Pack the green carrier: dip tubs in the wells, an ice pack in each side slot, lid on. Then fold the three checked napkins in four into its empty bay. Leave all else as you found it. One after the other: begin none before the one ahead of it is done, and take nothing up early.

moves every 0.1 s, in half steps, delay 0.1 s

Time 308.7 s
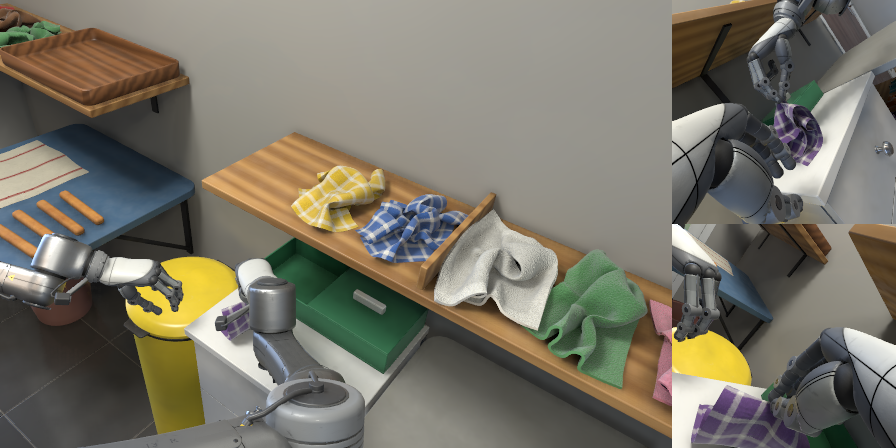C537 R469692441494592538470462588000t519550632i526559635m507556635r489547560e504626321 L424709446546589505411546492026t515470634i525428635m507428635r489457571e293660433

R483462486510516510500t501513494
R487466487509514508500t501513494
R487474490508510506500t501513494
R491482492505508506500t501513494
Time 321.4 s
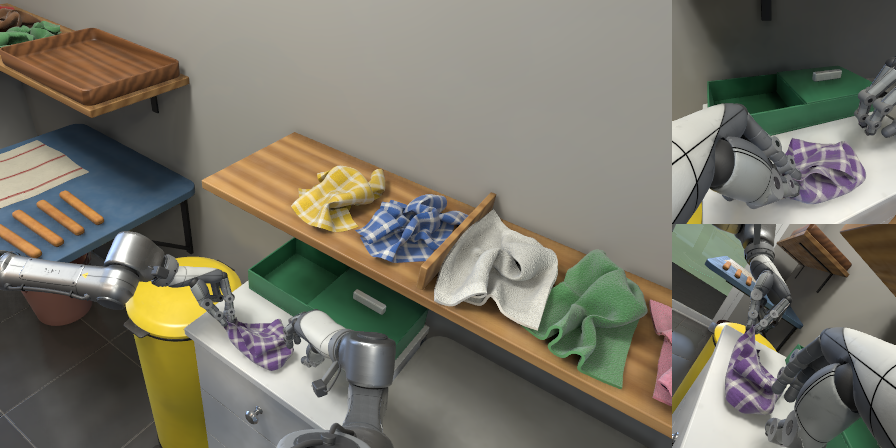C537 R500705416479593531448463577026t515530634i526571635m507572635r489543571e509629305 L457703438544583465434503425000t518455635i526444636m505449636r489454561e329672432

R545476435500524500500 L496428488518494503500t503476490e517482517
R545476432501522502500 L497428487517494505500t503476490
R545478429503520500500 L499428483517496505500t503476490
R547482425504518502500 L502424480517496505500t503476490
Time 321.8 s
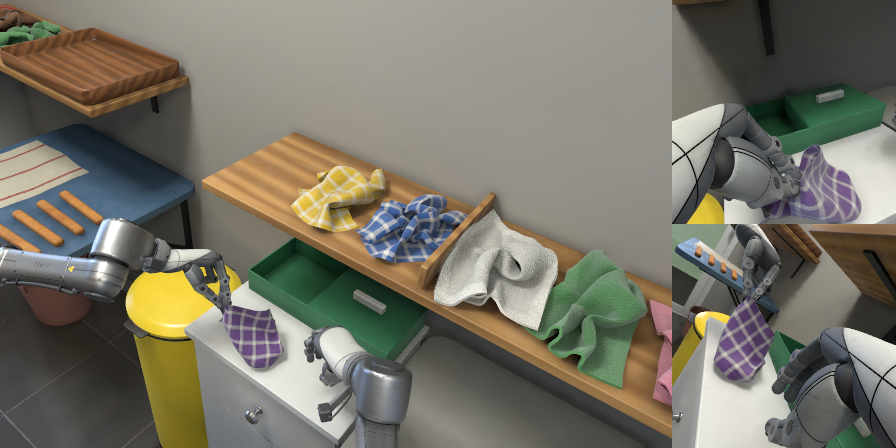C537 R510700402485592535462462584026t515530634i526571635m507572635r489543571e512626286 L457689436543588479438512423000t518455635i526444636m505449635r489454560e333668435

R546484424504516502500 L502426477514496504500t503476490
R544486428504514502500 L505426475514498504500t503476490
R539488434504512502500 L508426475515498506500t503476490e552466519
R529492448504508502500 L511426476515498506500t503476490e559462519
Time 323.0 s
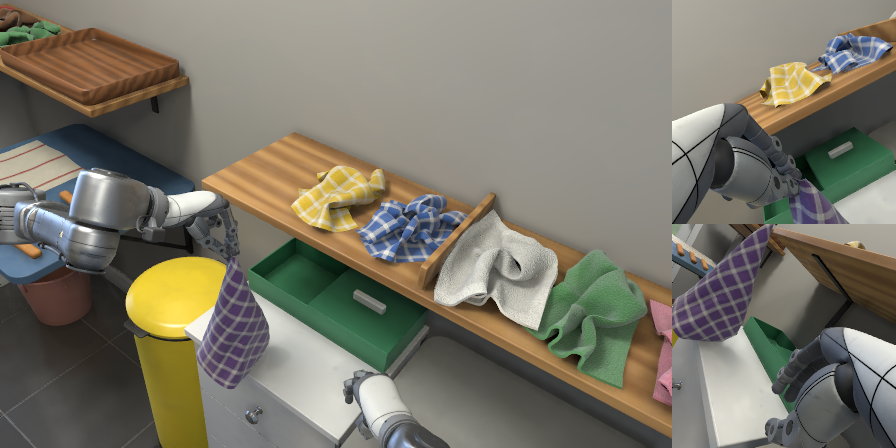C537 R524696380489591541476458587026t515530634i526571635m507572635r489543571e511624266 L466643422535593512440531426000t518455635i526444636m507448636r489454560e370645441

L532432469514498504500t503476490e574442489
L536446468512500505500t503476490e569450483
L540458467512500505500t503476490e563454479
L546472465509500505500t503476490
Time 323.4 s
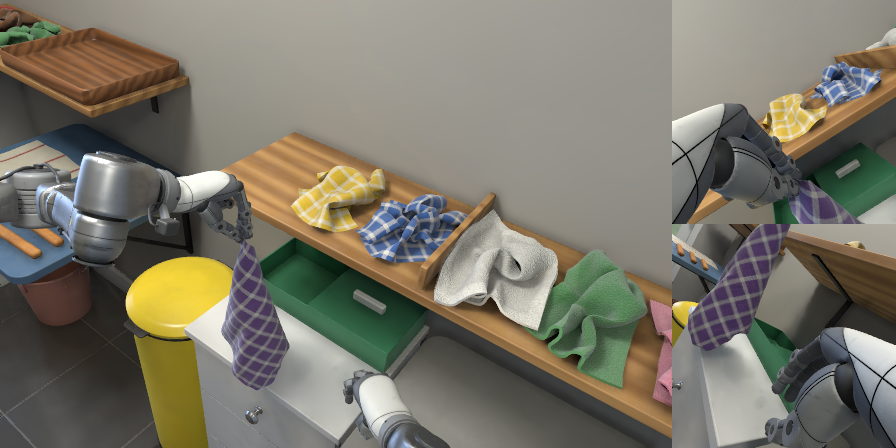C537 R524696380489591541476458587026t515530634i526571635m507572635r489543571e511624266 L473631416531593521439536429000t518455635i526444636m507448636r489454560e384634438

L552480463508500506500t503476490
L554486461507500505500t503476490
L552490463505500503500t503476490
L541494471503500503500t503476490
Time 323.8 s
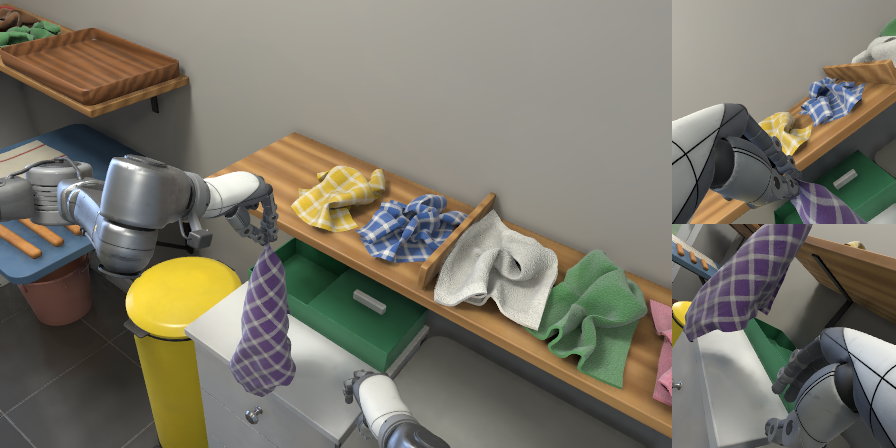C537 R524696380489591541476458587026t515530634i526571635m507572635r489543571e511624266 L485627408526593527438538431000t518455635i526444636m507448636r489454560e397628430

L526496481t503476490
L512498490502502499500t503476490
L502498496502502499500t503476490
Lt503476490
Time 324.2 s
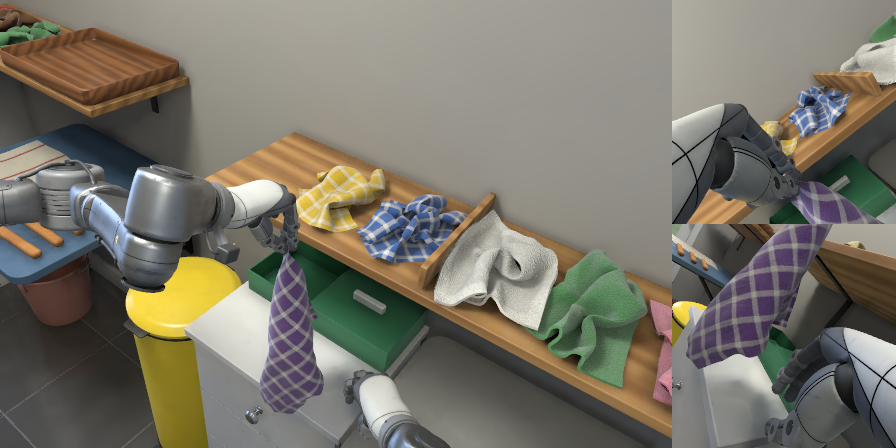C537 R524696381489591541476458587026t515530634i526571635m507572635r489543571e511624266 L490627405525593528437538432000t518455635i526444636m507448636r489454560e400626427

Lt503476490
L497498500t503476490
Lt503476490
Lt503476490
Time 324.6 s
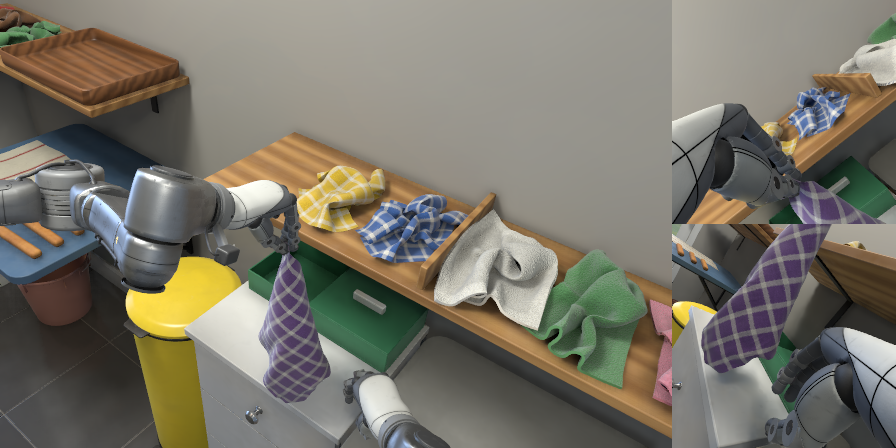C537 R524696380489591541476458587026t515530634i526571635m507572635r489543571e511624266 L490627405525593528437538432000t518455635i526444636m507448636r489454560e400626427

R496498501 L496498501t503476490
Lt503476490
Lt503476490
Lt503476490
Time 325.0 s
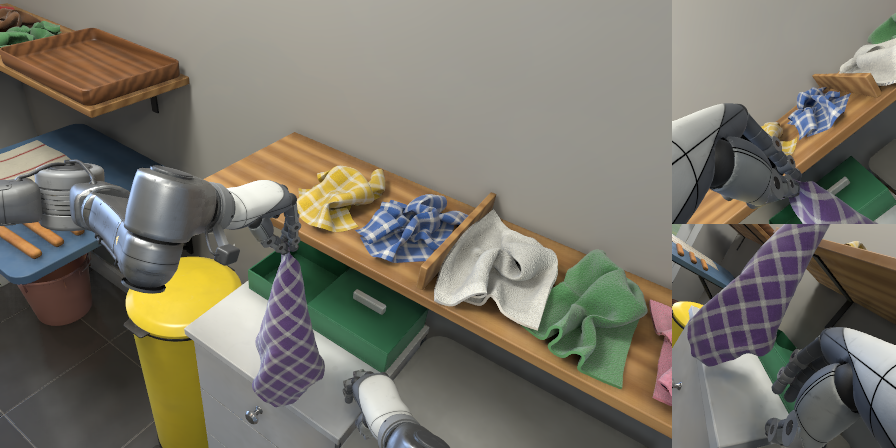C537 R524696381489591541476458587026t515530634i526571635m507572635r489543571e511624266 L490627405525593528437538432000t518455635i526444636m507448636r489454560e400626427

Lt503476490
Lt503476490
Lt503476490
Lt503476490
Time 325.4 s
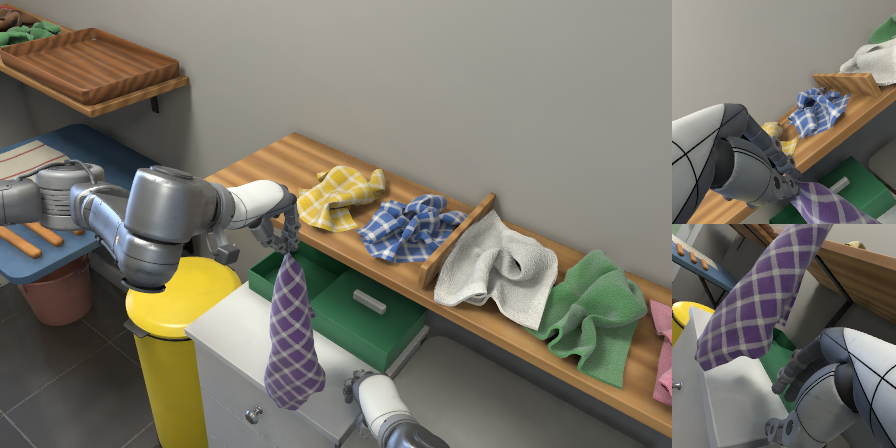C537 R524696381489591541476458587026t515530634i526571635m507572635r489543571e511624266 L490627405525593528437538432000t518455635i526444636m507448636r489454560e400626427

Lt503476490
Lt503476490
Lt503476490
Lt503476490
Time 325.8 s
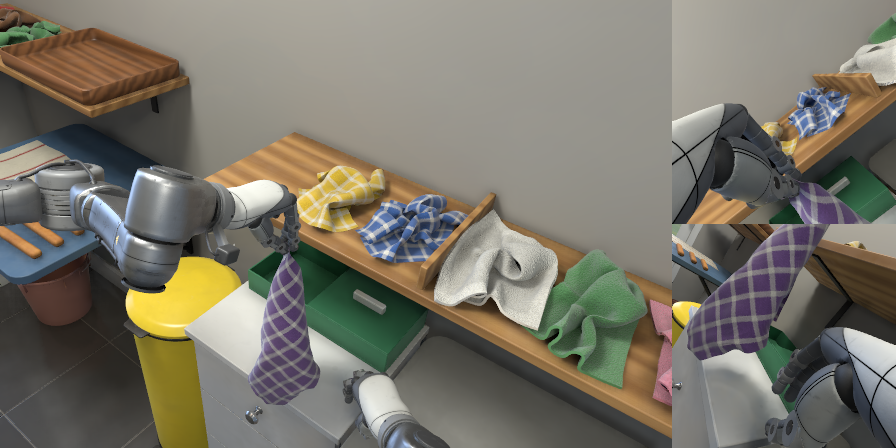C537 R524696381489591541476458587026t515530634i526571635m507572635r489543571e511624266 L490627405525593528437538432000t518455635i526444636m507448636r489454560e400626427

Lt503476490
Lt503476490
Lt503476490
Lt503476490
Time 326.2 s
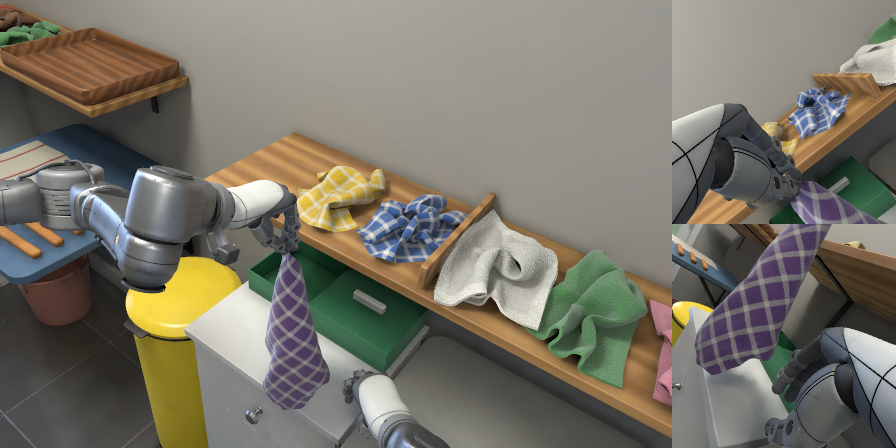C537 R524696381489591541476458587026t515530634i526571635m507572635r489543571e511624266 L490627405525593528437538432000t518455635i526444636m507448636r489454560e400626427

Lt503476490
Lt503476490
Lt503476490
Lt503476490
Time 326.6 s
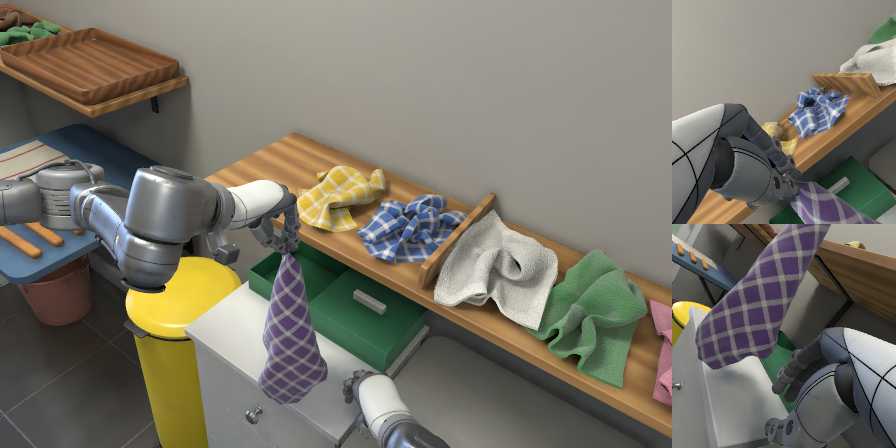C537 R524696381489591541476458587026t515530634i526571635m507572635r489543571e511624266 L490627405525593528437538432000t518455635i526444636m507448636r489454560e400626427

Lt503476490
Lt503476490
Lt503476490
Lt503476490
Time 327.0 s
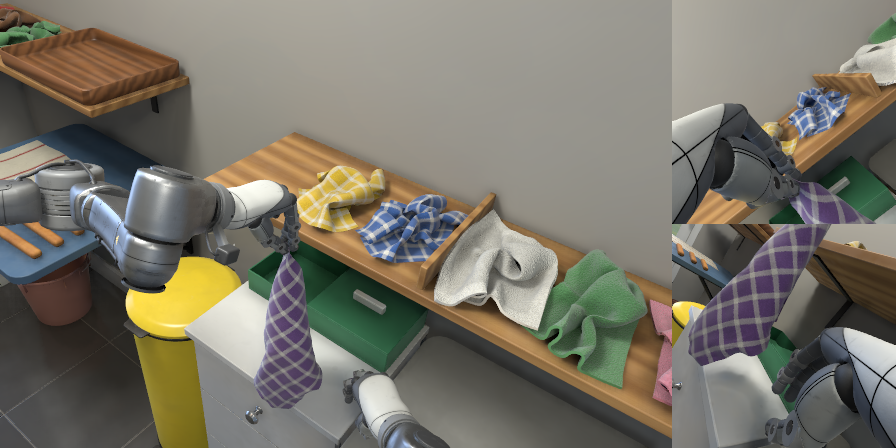C537 R524696381489591541476458587026t515530634i526571635m507572635r489543571e511624266 L490627405525593528437538432000t518455635i526444636m507448636r489454560e400626427

Lt503476490
Lt503476490
Lt503476490
Lt503476490
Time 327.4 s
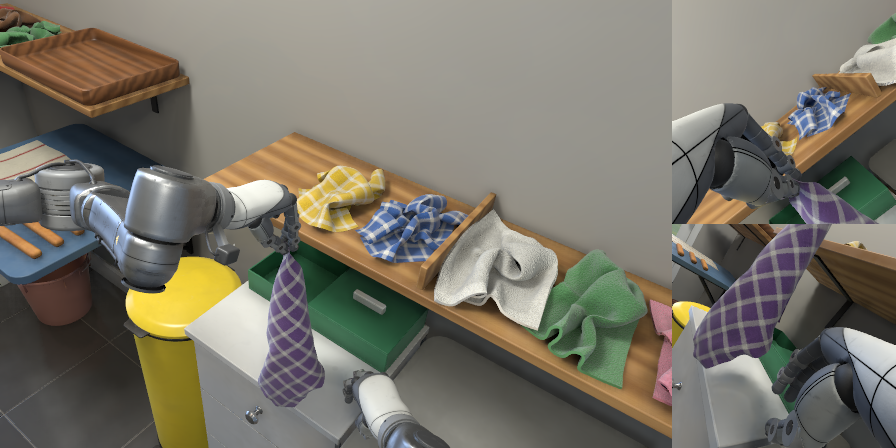C537 R524696381489591541476458587026t515530634i526571635m507572635r489543571e511624266 L490627405525593528437538432000t518455635i526444636m507448636r489454560e400626427

Lt503476490
Lt503476490
Lt503476490
Lt503476490
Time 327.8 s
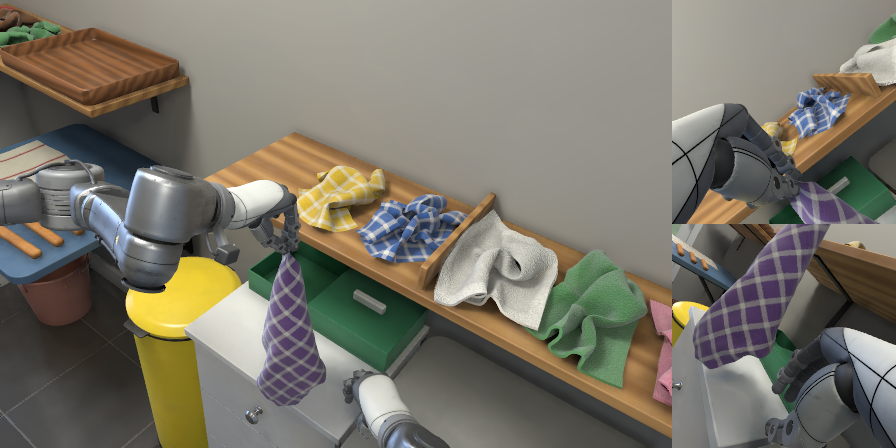C537 R524696381489591541476458587026t515530634i526571635m507572635r489543571e511624266 L490627405525593528437538432000t518455635i526444636m507448636r489454560e400626427

Lt503476490
Lt503476490
Lt503476490
Lt503476490
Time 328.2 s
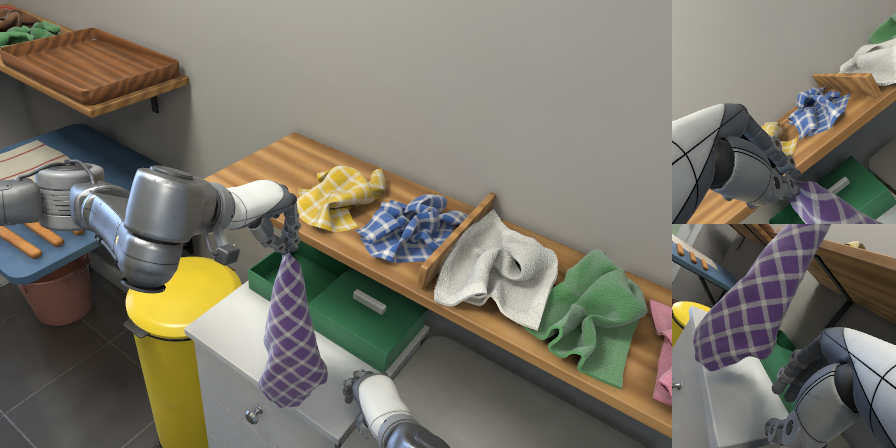C537 R524696381489591541476458587026t515530634i526571635m507572635r489543571e511624266 L490627405525593528437538432000t518455635i526444636m507448636r489454560e400626427

Lt503476490
Lt503476490
Lt503476490
Lt503476490
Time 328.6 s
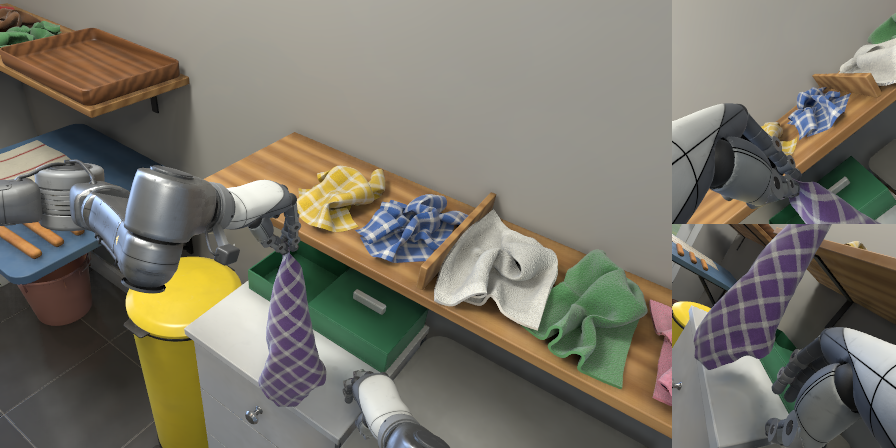C537 R524696381489591541476458587026t515530634i526571635m507572635r489543571e511624266 L490627405525593528437538432000t518455635i526444636m507448636r489454560e400626427

Lt503476490
Lt503476490
Lt503476490
Lt503476490
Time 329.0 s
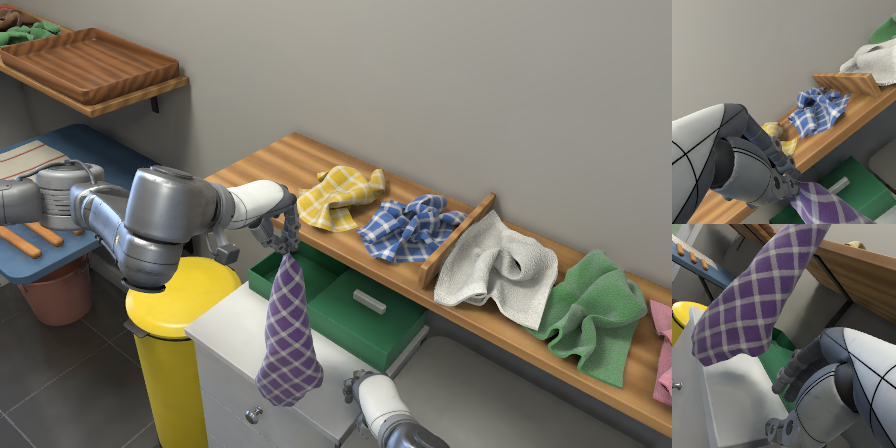C537 R524696381489591541476458587026t515530634i526571635m507572635r489543571e511624266 L490627405525593528437538432000t518455635i526444636m507448636r489454560e400626427

Lt503476490
Lt503476490
Lt503476490
Lt503476490
Lt503476490
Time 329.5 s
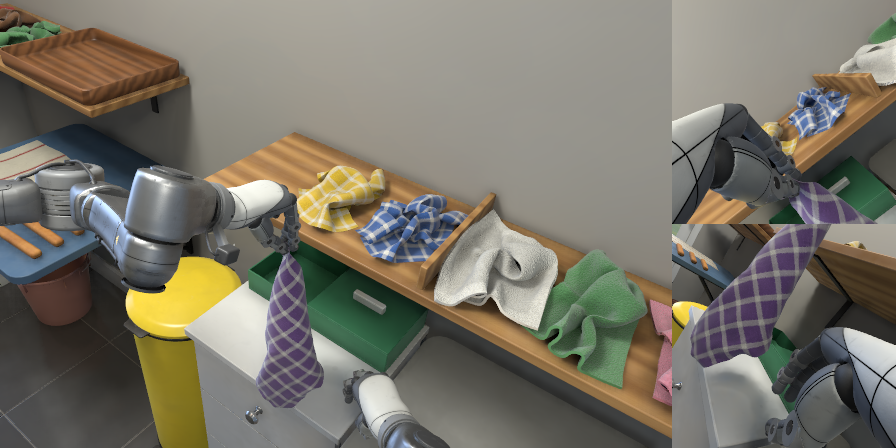C537 R524696381489591541476458587026t515530634i526571635m507572635r489543571e511624266 L490627405525593528437538432000t518455635i526444636m507448636r489454560e400626427

Lt503476490
Lt503476490
Lt503476490
Lt503476490
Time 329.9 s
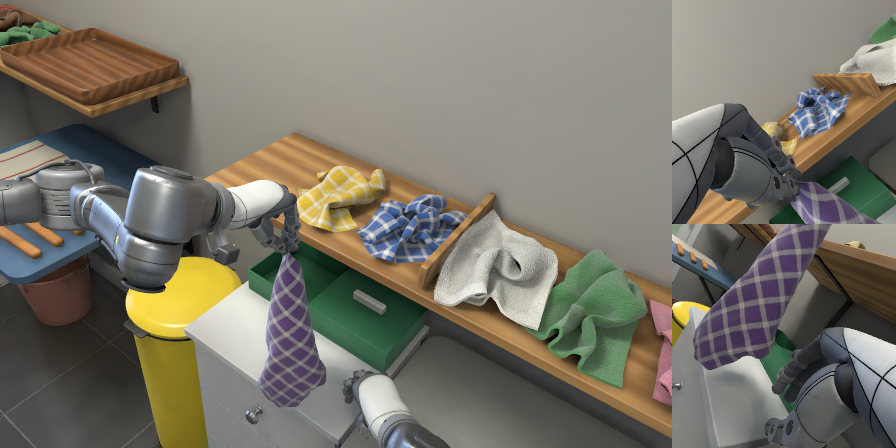C537 R524696381489591541476458587026t515530634i526571635m507572635r489543571e511624266 L490627405525593528437538432000t518455635i526444636m507448636r489454560e400626427

Lt503476490
Lt503476490
Lt503476490
Lt503476490
Lt503476490
R496496501501502504500 L496498501500502500500t503476490
R493496501499504508500 L494498502500504500500t503476490
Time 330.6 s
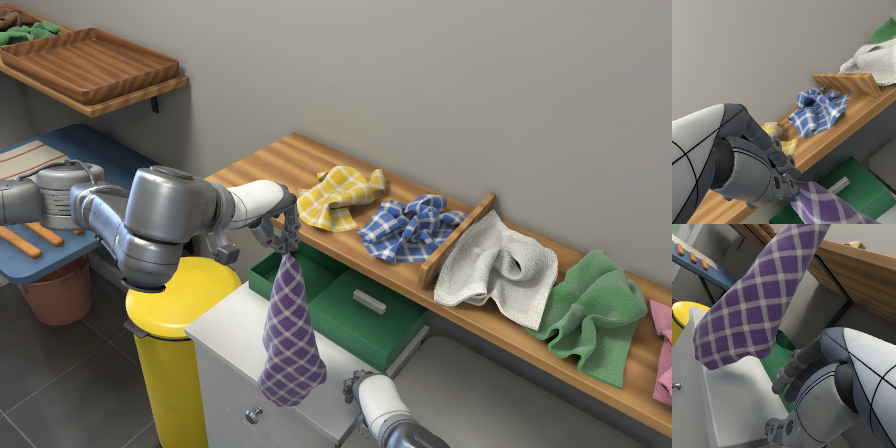C537 R524696381489591541476458587026t515530634i526571635m507572635r489543571e511624266 L490627405525593528437538432000t518455635i526444636m507448636r489454560e400626427

R490494503500508516500 L491496505500510500500t503476490e486494517
R488494504499510521500 L488496507500514500500t503476490
R485494504499510524500 L485498510500518503500t503476490
R485494504499510524500 L485498510500524503500t503476490
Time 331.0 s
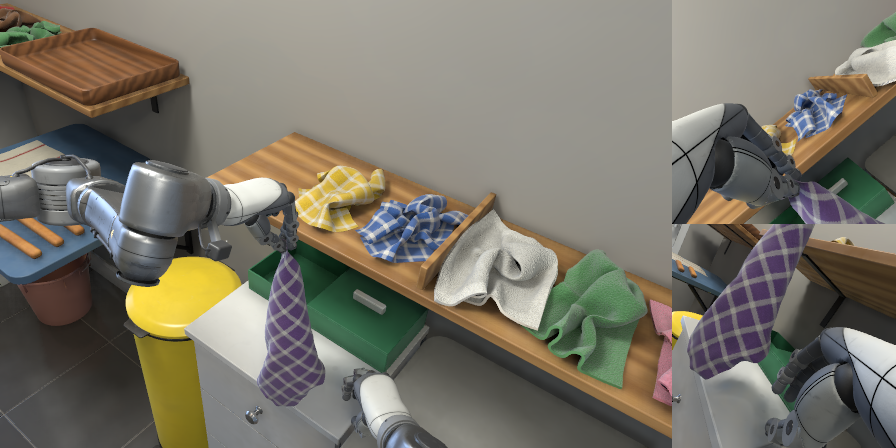C537 R522696381479589541487456589026t515530634i526571635m507572635r489543571e510625266 L489627406527593526432537437000t518455635i526444636m507448636r489454560e396626431

R487494503499510527500 L485498513498528501500t503476490
R487494503499510527500 L483498514498528501500t503476490
R485494504499512524500 L481498515498528504500t503476490
R485494504499512524500 L481498515500530503500t503476490
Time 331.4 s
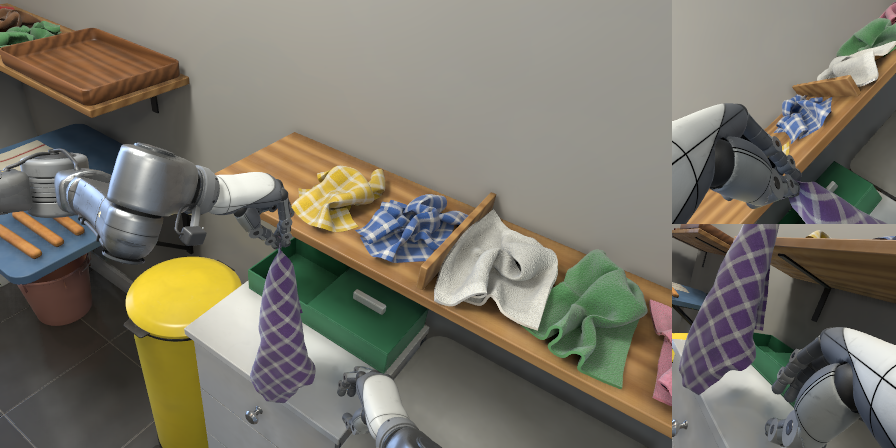C537 R519694382466584542502455590026t515530634i526571635m507572635r489543571e510626266 L486627409530593520420536452000t518455635i526444636m507448636r489454560e388627438

R486496501500510526500 L480496514498530501500t503476490
R484494503500510526500 L481496515498530501500t503476490
R485494504497512525500 L483498514500530503500t503476490
R485494504497512525500 L483498514500530503500t503476490
